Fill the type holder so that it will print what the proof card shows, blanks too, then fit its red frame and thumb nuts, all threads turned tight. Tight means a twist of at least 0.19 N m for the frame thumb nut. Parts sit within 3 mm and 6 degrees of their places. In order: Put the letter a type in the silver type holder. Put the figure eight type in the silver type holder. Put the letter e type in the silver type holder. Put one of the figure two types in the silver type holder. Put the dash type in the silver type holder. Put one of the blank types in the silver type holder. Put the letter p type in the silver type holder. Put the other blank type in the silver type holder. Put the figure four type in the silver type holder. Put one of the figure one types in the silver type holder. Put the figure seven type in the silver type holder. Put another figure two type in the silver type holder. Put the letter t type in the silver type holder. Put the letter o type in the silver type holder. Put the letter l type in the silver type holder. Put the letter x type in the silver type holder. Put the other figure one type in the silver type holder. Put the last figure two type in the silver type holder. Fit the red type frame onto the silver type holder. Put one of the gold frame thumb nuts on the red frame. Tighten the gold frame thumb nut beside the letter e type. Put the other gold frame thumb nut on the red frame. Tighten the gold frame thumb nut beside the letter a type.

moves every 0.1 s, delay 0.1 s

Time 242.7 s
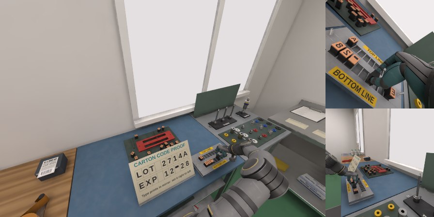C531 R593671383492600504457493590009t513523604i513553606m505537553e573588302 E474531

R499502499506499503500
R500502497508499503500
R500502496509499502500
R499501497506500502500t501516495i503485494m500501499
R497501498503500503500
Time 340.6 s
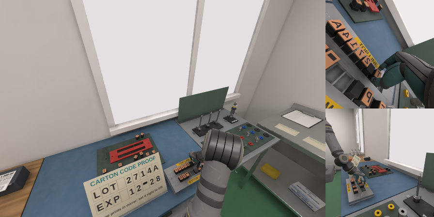C531 R549673373514599507456500590009t513524604i513553605m506537553e538563307 E474531

Rt500511497i502488496
Rt500504499i501496499
R500499500t501500500i500501500
R500498500t501499500i500501500
R500496500t501498500i500502500
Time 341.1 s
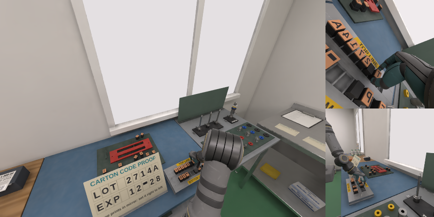C531 R549673373514599507456500590011t513523604i513555605m506537553e538563307 E474531

R500488500t500498500i500502500
R498478501t500497500i500503500
R491469504497501501500
R481465507494502503500i500502500m500499504
R465465513490505505500i500502500m500500505
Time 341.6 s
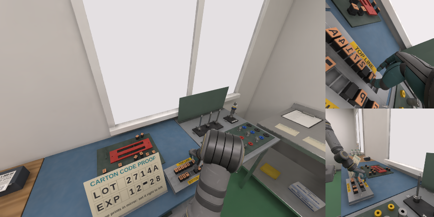C531 R548667373513599506456500590015t513520604i513558605m506537553e536560304 E474531

R450466518488508506500m500501506
R436469522487512506500m500500505
R426473524489515505500m499500504
R419480524491519504500m499499503
R415487523494521502500
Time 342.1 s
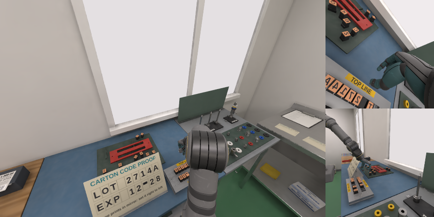C531 R527655380506599490466511594017t513519604i513560605m505537560e524557301 E474531

R412497521497523501500
R411505517500523500500m500500501
R410513511503524500500
R410518506505524500500
R411523499507524500500
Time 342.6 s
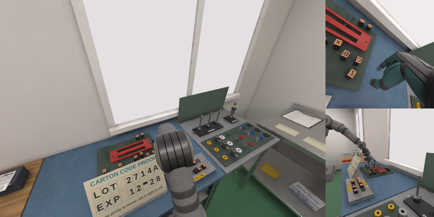C531 R495655387502599486495514599016t513519604i513560605m505536562e506560303 E474531

R412525495509524500500e414542475
R417524490510522500500
R424521488509520500500
R439516489508515500500
R456512492506511500500
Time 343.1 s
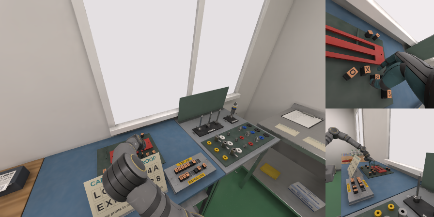C531 R463664385500600496524504597016t513519604i513560605m505536562e476575296 E474531

R474507495
hold
hold
hold
hold
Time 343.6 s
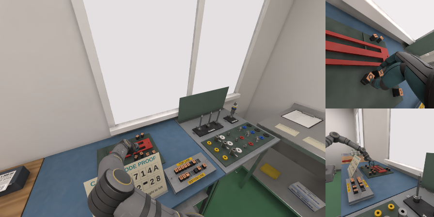C531 R454667384500600500532500595016t513519604i513560605m505536562e467584291 E474531

hold
hold
R502500501
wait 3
R501500500
hold
hold
R501507500500502500500
R500515500
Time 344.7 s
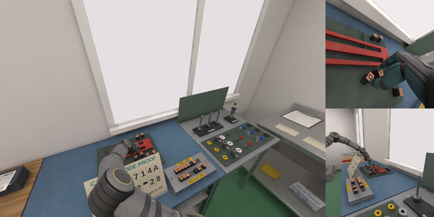C531 R454667384500600500531500595016t513519604i513560605m505536562e467583291 E474531

R500520500
R500520500499501500500t500502500i500497500
R501516501t500504500i500495500
R501511501
Rt500503501i500495500
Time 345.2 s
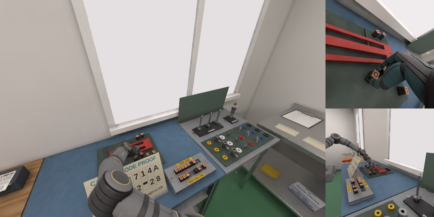C531 R454673384500600500533500594014t513521604i513558605m505536562e466587292 E474531

Rt500503500i500496500
Rt500501500i500499500
Rt500505498i501494498
Rt501510497i502488496m500500498
Rt501515495i502484494m500500497
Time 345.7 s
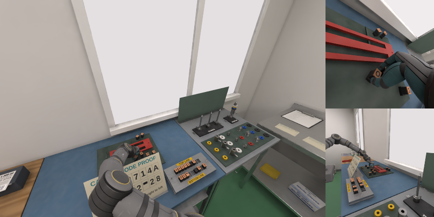C531 R454674384500600499533501594010t513523604i513554605m505536562e465588292 E474531

R501499500i502485495
R501494500m500500497
R501487500t501515496
R501476501m500500497
R503468501
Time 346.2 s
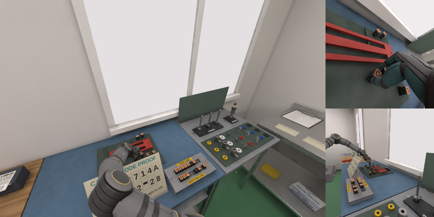C531 R454673384500600499533501594008t513524604i513553605m505537558e466587292 E474531

R511466503499498501500
R524469504498494502500m500500498
R544476507495489503500
R561481510493484504500
R576484511491480505500m500500498
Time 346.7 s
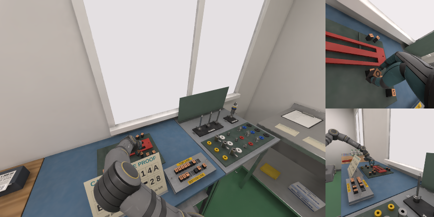C531 R462661385498600497527504596008t513524604i513553605m505537555e472578292 E474531

R584485511491478505500
R589485508493476505500
R591485504495476505500m500501499
R593489499498476505500
R594493495501478505500
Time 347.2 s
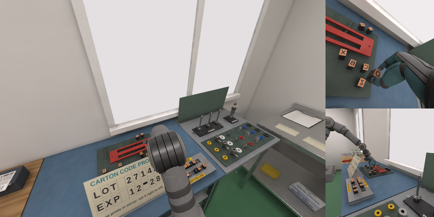C531 R493657387494599485498515599009t513524604i513553605m505537553e502562304 E474531

R594500490504479505500e564494500
R594505486507480505500e557499499
R593511482510482505500
R591514480512484506500
R586516480514486506500
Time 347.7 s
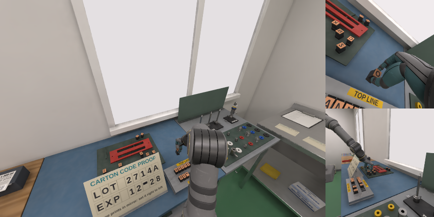C531 R528658382491599489471508595009t513524604i513553605m505538553e527559305 E474531

R579515481514488505500
R563513484512491504500
R546510488509493503500
R527506493
hold
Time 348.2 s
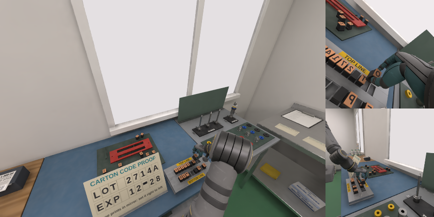C531 R553663376485599503458491590009t513524604i513553605m505538553e543564305 E474531

hold
hold
R500500500
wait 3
R499500500
R498500500
hold
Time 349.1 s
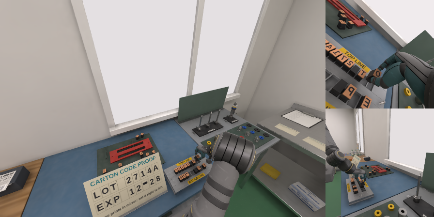C531 R556663375484599504457490590009t513524604i513553605m505538553e545565306 E474531

hold
hold
hold
R500508501
R500516501499500501500
R500521501
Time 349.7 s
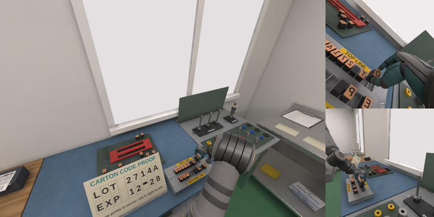C531 R555664376484599504457490590009t513524604i513553605m505538553e545565306 E474531

R500519500
R500513499
R501508497
R500504499497500498500
R499503501494500497500
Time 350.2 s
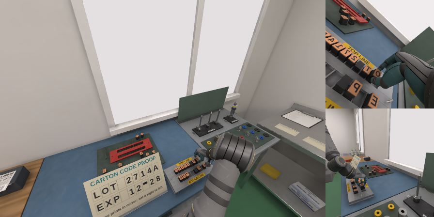C531 R555670375483599503457490590009t513524604i513554605m505538553e548568308 E474531

R499502504492499496500
R499502505491500497500
R501501505494499497500
R501501504497500497500
R499502502501500494500
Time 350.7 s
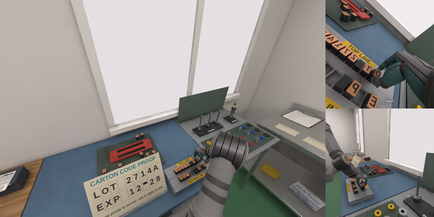C531 R556671376487599494456500590009t513525604i513554605m505538553e546569311 E474531

R496503499504500491500
R494505498505500490500
R495506498505500491500
hold
R498503499
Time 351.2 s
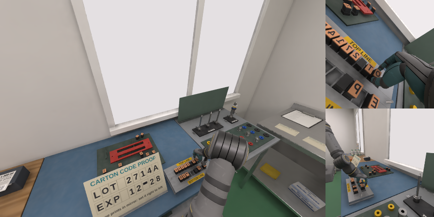C531 R555673376498600498456500590009t513524604i513554605m505538553e545567310 E474531

hold
hold
hold
Rt501511497i501489497
R500499501t500504499i500496499
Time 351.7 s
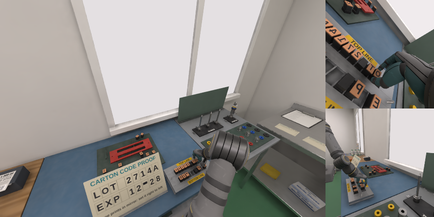C531 R554673376499600499456500590009t513524604i513554605m505538553e545567309 E474531

R500498501t500499500i500501500
R500496501t500498500
R500487500t500498500i500502500
R498478501t500498500i500502500
R491474506499502501500t500497500i500503500
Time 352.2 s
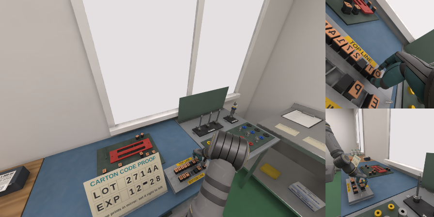C531 R554671376499600499456500590012t513522604i513556605m505538553e544566309 E474531

R481475513498504502500m500500501
R466482523498507504500i500502500m500499505
R453488533497509506500m500500505
R441494541497512507500i500501500m500500505
R433497546497513508500m500500505
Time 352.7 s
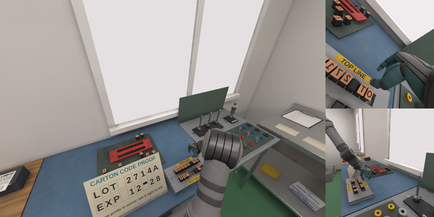C531 R544664383495600497463501593016t513519604i513559605m505537557e538563308 E474531

R429498549497514509500
R428498549498515509500m500499503
R427499549498515509500m500500502
R427500549499515510500
R427501549499515510500
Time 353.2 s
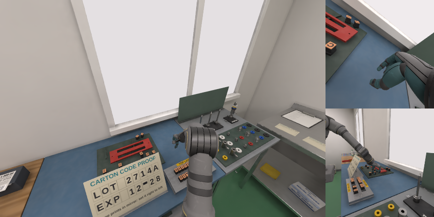C531 R518663401483598495481502598016t513519604i513560605m505536562e528567316 E474531

R427502549500516510500
R426503548501516510500
R426503547503517511500
R426504546505517511500
R427505544506518511500
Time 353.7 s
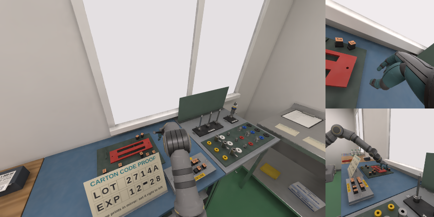C531 R490664420469595500501500600016t513519604i513560605m505537562e511578326 E474531

R430506541507517511500
R435506537507516510500
R448506529507513508500
R461505520506510506500
R477504512
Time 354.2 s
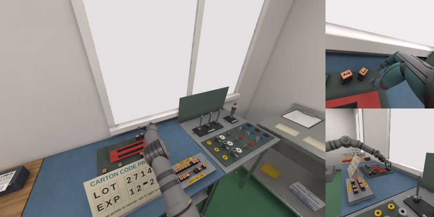C531 R465666435459590515522494597016t513519604i513560605m505537562e493596330 E474531

hold
hold
hold
R501500500
hold
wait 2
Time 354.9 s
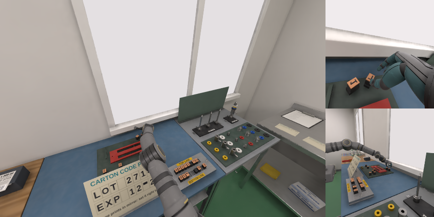C531 R460667437458589519526492596016t513519604i513560605m505537562e489603330 E474531

hold
R502499500
hold
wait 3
R496503502
R492507503
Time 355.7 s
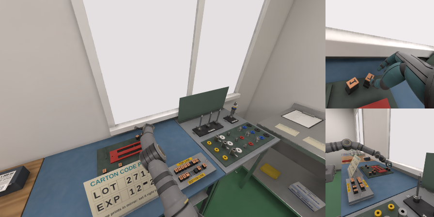C531 R461667437458589519526492596016t513519604i513560605m505537562e490602330 E474531

R491511503
R492513503
R496515502
R498516501t500502500i500497500
R500513501t500504500i500495500
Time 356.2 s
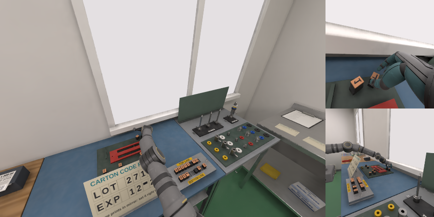C531 R458671438458589519526492596016t513519604i513560605m505537562e489608330 E474531

R500510500t500504500
Rt500504500i500495500
Rt500504500i500496500
Rt500501499i500497499
Rt500507498i501491497m500500498
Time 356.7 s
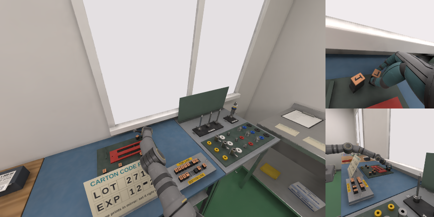C531 R458674438458589519526492596010t513523604i513555606m505537562e489611331 E474531

Rt501513496i502486495m500500497
Rt501515496i502485495
Rm500500497
R501494500m500500497
R501487500
R501476500m500500497
